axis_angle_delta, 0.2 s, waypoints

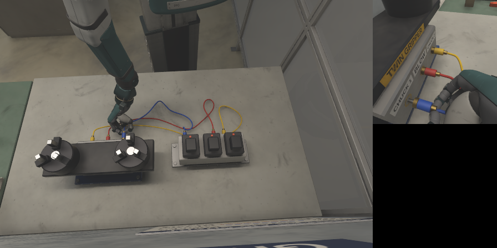R 390 -320 34, 64 16 -75, -26 -88 -41, 0, tips 17 39 104, 19 52 107, 7 45 63. Base. Camera 752 -181 844, -38 11 -92, 30 95 -1

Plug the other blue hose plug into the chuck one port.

position: 0.0 0.0 0.0; rotation: -0.04 -0.96 -0.27 0.1; thumb: 0.3 1.8 -1.1; index: 0.4 -1.9 -1.3
base: 0.0 0.0 0.0
